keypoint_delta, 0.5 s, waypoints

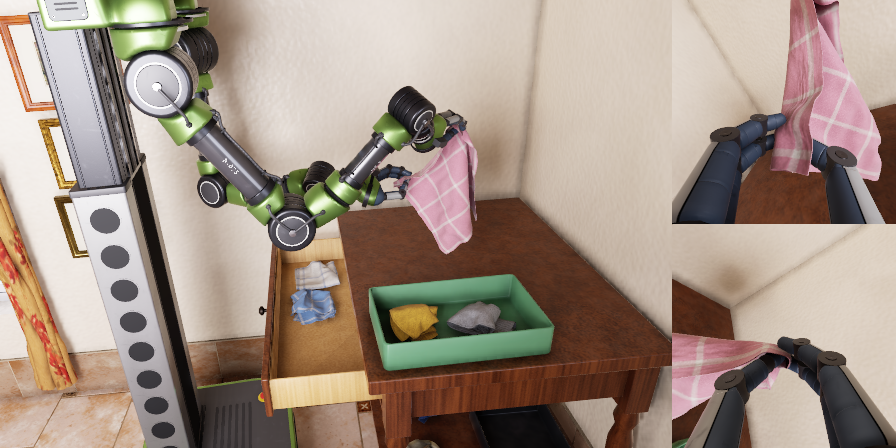R 272 335 1195, 70 11 71, 35 -91 -20, 0, tips 0 -5 146, 12 2 147, -12 5 147. L 162 485 1256, 91 -6 42, 38 55 -75, 0, tips 0 0 139, 12 -6 144, -12 -6 144. Base. Camera 1542, -2 43 90, 100 5 0

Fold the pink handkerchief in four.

R509513495475517516471515525t500517491i500487494m500486494 L464472505500544491504547494t500484490i500516491m500516491 B500500500
